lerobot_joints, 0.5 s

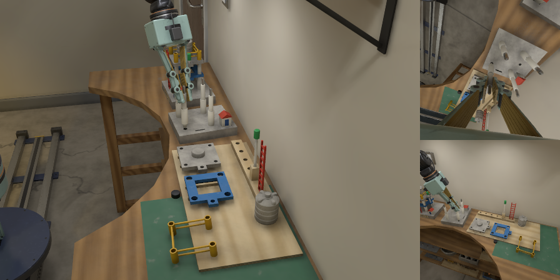R joints 5 32 106 -39 38 94, 813 -191 156, 15 -39 -91, 93 37 0, 13. Torso joints 24. Camera 662 -1455 772, 16 84 -53, 98 -19 -1
{"j1.pos": 4.5, "j2.pos": 32.0, "j3.pos": 105.5, "j4.pos": -38.6, "j5.pos": 37.6, "j6.pos": 93.7, "grip.pos": 8, "t1.pos": 23.7}

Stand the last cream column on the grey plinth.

{"j1.pos": 4.7, "j2.pos": 32.3, "j3.pos": 105.9, "j4.pos": -39.0, "j5.pos": 36.6, "j6.pos": 94.9, "grip.pos": 0, "t1.pos": 23.7}
